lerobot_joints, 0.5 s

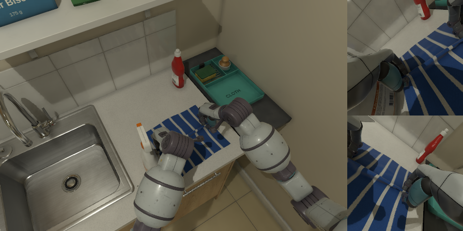R joints 22 25 1 115 19 -87 13, 636 -340 18, 0 0 -100, 100 -8 0, 7, tips 23 50 148, 30 75 151, 6 81 152. L joints 47 7 -51 101 2 -96 45, 655 -114 19, 1 9 -100, -100 8 0, 9, tips 23 -49 148, 29 -75 151, 6 -82 152. Torso joints 547. Base. Camera 250 103 934, 47 -32 -82, -59 -81 -3
{"right_j1.pos": 22.1, "right_j2.pos": 24.5, "right_j3.pos": 0.5, "right_j4.pos": 114.7, "right_j5.pos": 19.1, "right_j6.pos": -87.1, "right_j7.pos": 13.3, "right_grip.pos": 6, "right_thumb_x.pos": 23.1, "right_thumb_y.pos": 49.8, "right_thumb_z.pos": 148.1, "right_index_x.pos": 29.7, "right_index_y.pos": 74.5, "right_index_z.pos": 151.4, "right_middle_x.pos": 5.8, "right_middle_y.pos": 80.7, "right_middle_z.pos": 152.4, "left_j1.pos": 47.3, "left_j2.pos": 7.0, "left_j3.pos": -51.0, "left_j4.pos": 101.2, "left_j5.pos": 2.0, "left_j6.pos": -95.7, "left_j7.pos": 44.7, "left_grip.pos": 8, "left_thumb_x.pos": 23.4, "left_thumb_y.pos": -48.9, "left_thumb_z.pos": 148.5, "left_index_x.pos": 29.4, "left_index_y.pos": -74.8, "left_index_z.pos": 151.4, "left_middle_x.pos": 6.0, "left_middle_y.pos": -82.5, "left_middle_z.pos": 152.3, "t1.pos": 547.2, "forward.pos": 0.0, "left.pos": 0.0, "turn_left.pos": 0.0}

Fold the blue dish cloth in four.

{"right_j1.pos": 21.4, "right_j2.pos": 24.6, "right_j3.pos": 0.8, "right_j4.pos": 115.5, "right_j5.pos": 19.5, "right_j6.pos": -87.9, "right_j7.pos": 13.5, "right_grip.pos": 14, "right_thumb_x.pos": 21.4, "right_thumb_y.pos": 41.0, "right_thumb_z.pos": 153.1, "right_index_x.pos": 29.7, "right_index_y.pos": 77.2, "right_index_z.pos": 154.3, "right_middle_x.pos": 5.8, "right_middle_y.pos": 78.0, "right_middle_z.pos": 154.6, "left_j1.pos": 46.7, "left_j2.pos": 7.2, "left_j3.pos": -51.2, "left_j4.pos": 102.2, "left_j5.pos": 1.8, "left_j6.pos": -96.3, "left_j7.pos": 44.9, "left_grip.pos": 0, "left_thumb_x.pos": 23.0, "left_thumb_y.pos": -57.5, "left_thumb_z.pos": 146.9, "left_index_x.pos": 29.4, "left_index_y.pos": -66.2, "left_index_z.pos": 150.4, "left_middle_x.pos": 6.0, "left_middle_y.pos": -73.7, "left_middle_z.pos": 152.0, "t1.pos": 547.2, "forward.pos": 0.0, "left.pos": -0.1, "turn_left.pos": 0.0}
